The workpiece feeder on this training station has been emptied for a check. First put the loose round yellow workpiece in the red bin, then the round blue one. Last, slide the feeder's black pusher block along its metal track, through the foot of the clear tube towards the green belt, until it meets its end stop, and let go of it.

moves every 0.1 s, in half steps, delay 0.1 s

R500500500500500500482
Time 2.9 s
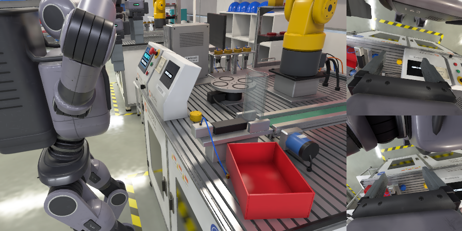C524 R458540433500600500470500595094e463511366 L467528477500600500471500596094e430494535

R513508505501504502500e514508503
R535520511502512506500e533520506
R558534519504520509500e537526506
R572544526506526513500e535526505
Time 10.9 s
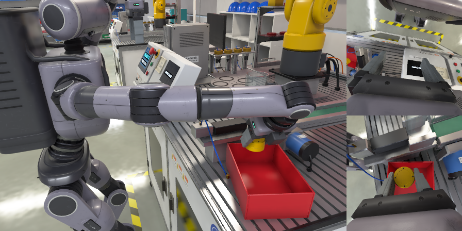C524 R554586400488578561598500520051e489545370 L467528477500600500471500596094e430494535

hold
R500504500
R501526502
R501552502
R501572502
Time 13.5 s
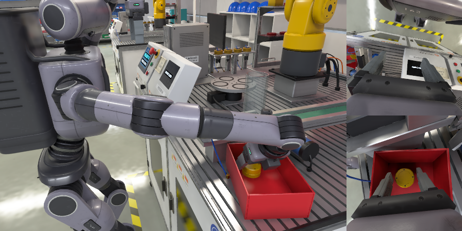C524 R554604401489579560598500519064e489551369 L467528477500600500471500596094e430494535

R481400517483498496500
R473402523475498493500e473438488
R463410531469496494500
R457418538466496493500
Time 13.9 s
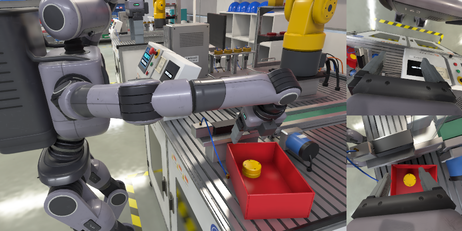C524 R550583404491586550598499520076e484540366 L467528477500600500471500596094e430494535

R455432547466496491500
R452446555466496491500
R451466564465494493500
R454486572465494493500
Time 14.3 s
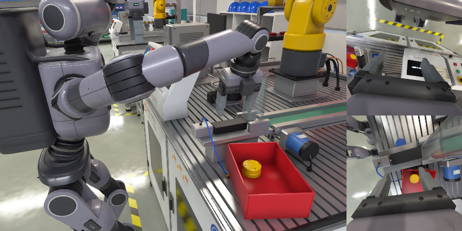C524 R540568414496596526597498523076e479529366 L467528477500600500471500596094e430494535

R463510577466496491500e510454550
R471528575466496491500e516456563
R481548573464496492500e532478571
R492566569466494493500e544500577
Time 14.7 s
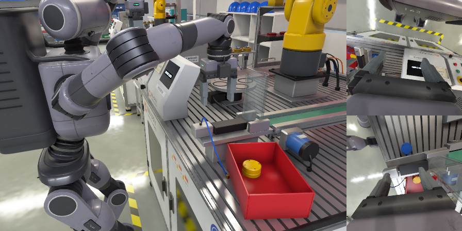C524 R531569429502600500596498527076e481519377 L467528477500600500471500596094e430494535

R505582557468494492500
R513588545471496493500
R514586529475498493500e539532561
R514576513482498494500e534542538
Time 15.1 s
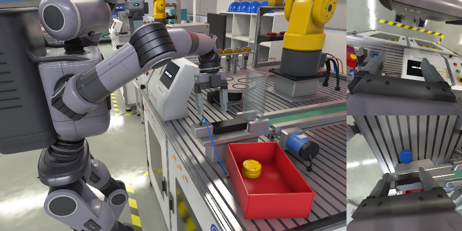C524 R532585442508596475595500531076e491520395 L467528477500600500471500596094e430494535

R511558500492498497500e520530516
R507538495
R503518497
hold
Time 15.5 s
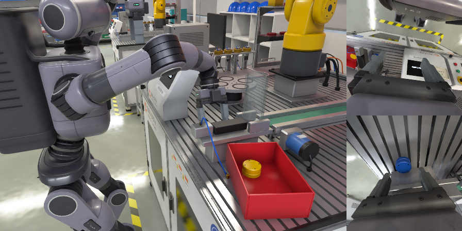C524 R534598443511594467595500532076e495527400 L467528477500600500471500596094e430494535

hold
hold
R498520496
R499540492e509526492
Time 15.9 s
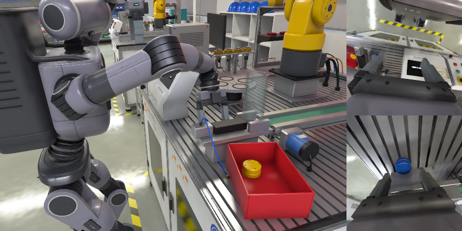C524 R534599443511594468595500532076e496527400 L467528477500600500471500596094e430494535

R502550488e512538488
R503546488e511534489
R502536490
R501526493
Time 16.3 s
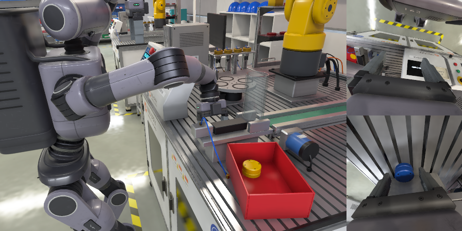C524 R534609441511594467595500532076e498533398 L467528477500600500471500596094e430495535

R500516496
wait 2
R500498500500500500460
R500498500500500500460
R500500500500500500460
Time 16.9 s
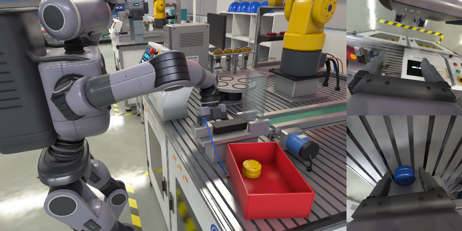C524 R534612440511594468595500531076e498535397 L467528477500600500471500596094e430494535

R500500500
R500500500500500500460
R500500500500500500490
R500500500500500500490
R500500500500500500490
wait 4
R499474507
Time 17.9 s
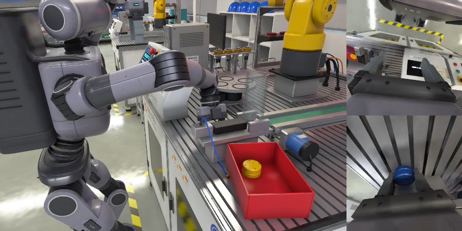C524 R534612440511594468595500531050e498535397 L467528477500600500471500596094e430494535

R496446515500498500500
R492418523500490500500
R492402523498482501500
R493394514498476501500
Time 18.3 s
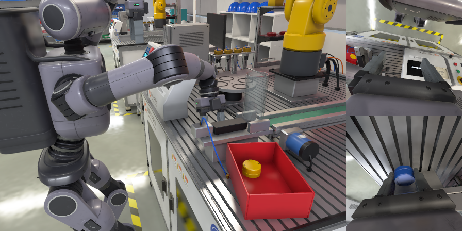C524 R534602443512594468594500534050e497531397 L467528477500600500471500596094e430494535

R496394500500472500500
R503406471500468500500e469464459
R511420443501464502500e466474441
R518440425499464503500
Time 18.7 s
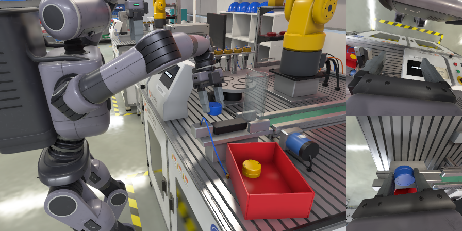C524 R533580442519594471585500553050e491522393 L467528477500600500471500596094e430494535

R524456418498464501500
R529468416500464500500
R531478415500464500500
R536490415498464501500
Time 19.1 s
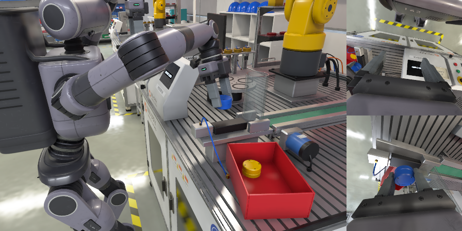C524 R538569425525594477567500574050e485523377 L467528477500600500471500596094e430494535

R538496416498464501500
R541504417500464500500
R543512418499464498500e476528460
R547522421499466498500
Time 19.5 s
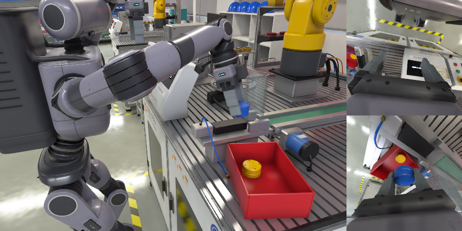C524 R546568407530594485545500589050e479530365 L467528477500600500471500596094e430494535

R550528424500468500500
R553540425498468501500
R554546429498470501500
R548548438499476498500
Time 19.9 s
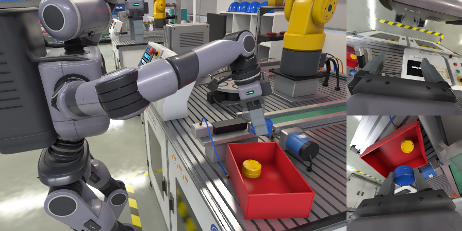C524 R557574390533594493521500598050e477536360 L467528477500600500471500596094e430494535

R538546451499482498500
R526540469500488500500
R513530486500496500500
R505516496
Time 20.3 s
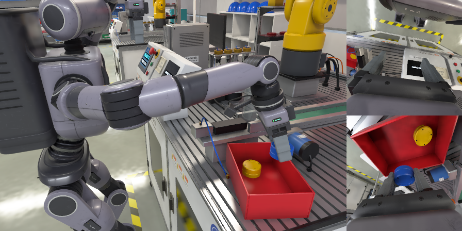C524 R566584380534594498507500600050e479541360 L467528477500600500471500596094e430494535

hold
hold
hold
R498528501
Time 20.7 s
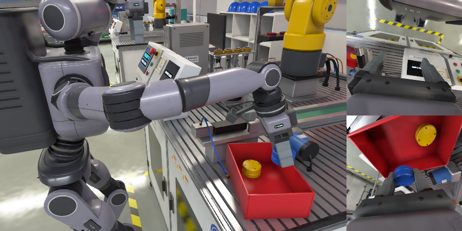C524 R566586379534594497508500600050e479542360 L467528477500600500471500596094e430494535

R496558502
R498580501e499520494
R498584501500502500500e501514497
R496570502
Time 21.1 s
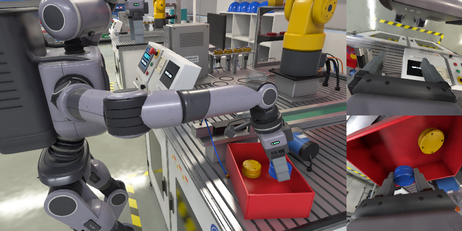C524 R566599379534594497508500600050e479545359 L467528477500600500471500596094e430494535

R498552501
R499536498
R499528498
R498516501
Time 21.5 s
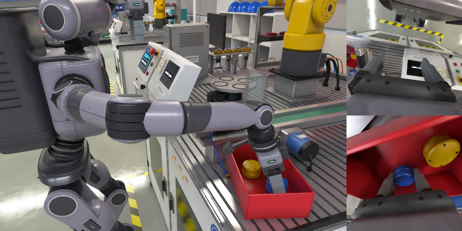C524 R566610379534594497509500600050e479548359 L467528477500600500471500596094e430494535

hold
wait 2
R500504500498500501514
hold
hold
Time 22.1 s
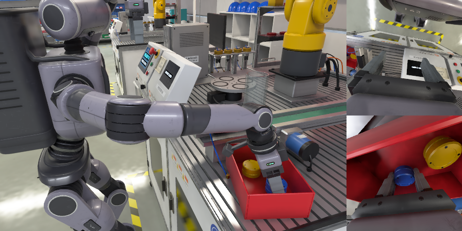C524 R566610379535594497509500600050e479548358 L467528477500600500471500596094e430494535

hold
hold
hold
hold
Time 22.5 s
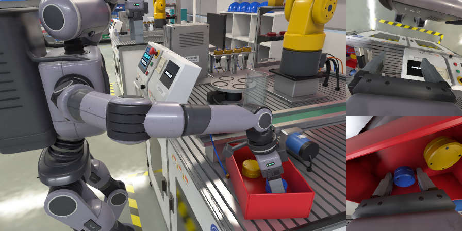C524 R566611379534594497509500600064e479548359 L467528477500600500471500596094e430494535

hold
R498472501
R496440506
R489414515500496500500
R483400527500494500494
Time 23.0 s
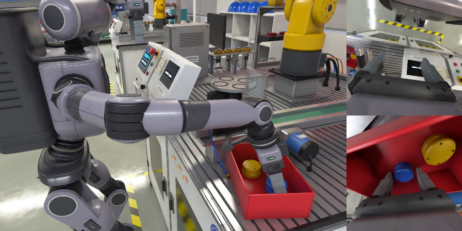C524 R565605380534594497509500600064e478547358 L467528477500600500471500596094e430494535

R472402540502488499500
R462412553502484499500
R453420564500480500500e485474496
R450430571500478500500
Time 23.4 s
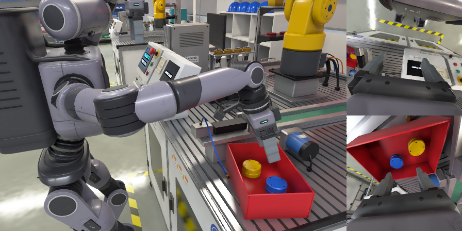C524 R559584388535593500500500600064e475542357 L467528477500600500471500596094e430494535

R443438581500476500500
R442450583502478499500
R438472589502478499500
R436496590502478499500
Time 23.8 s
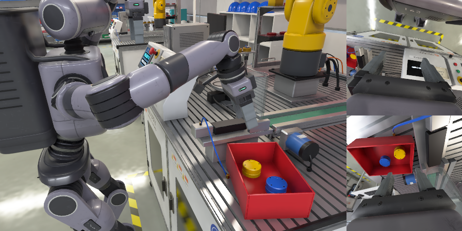C524 R547571404536593506484500599058e473538356 L467528477500600500471500596094e430494535

R442520579500482500500e502492504
R453536564500488500500e502494504
R472538540502494499500
R485534522
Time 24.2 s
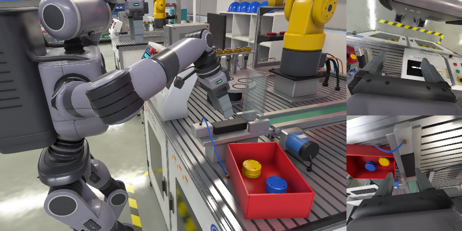C524 R535573421536593510471501596058e474536357 L467528477500600500471500596094e430494535

R496520506
hold
R500502500
hold
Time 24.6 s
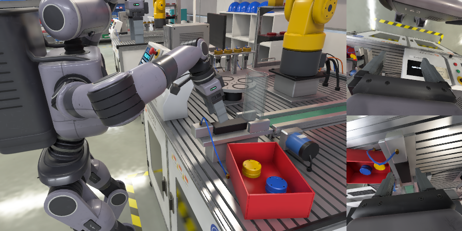C524 R533578423536593511470500596058e474537357 L467528477500600500471500596094e430494535

R500504500
R498516496
R496530495500498500500
R496536495
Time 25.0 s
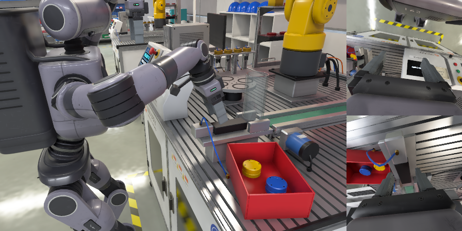C524 R533580423536593511470500596058e474538357 L467528477500600500471500596094e430494535

R497534497
R497530499
R500522500
R500512500
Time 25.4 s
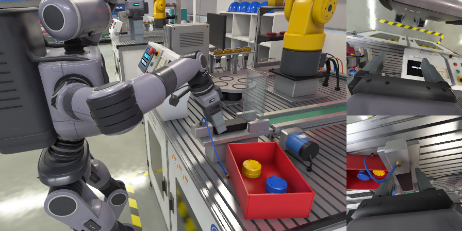C524 R532587422536593512470500595058e474541355 L467528477500600500471500596094e430494535

hold
hold
R500500500500500500472
hold
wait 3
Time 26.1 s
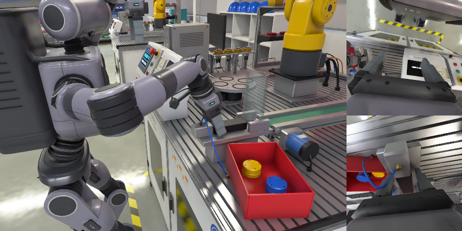C524 R532588422536593511470500595058e474542355 L467528477500600500471500596094e430494535

hold
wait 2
R514500507
R531500511
R546500515
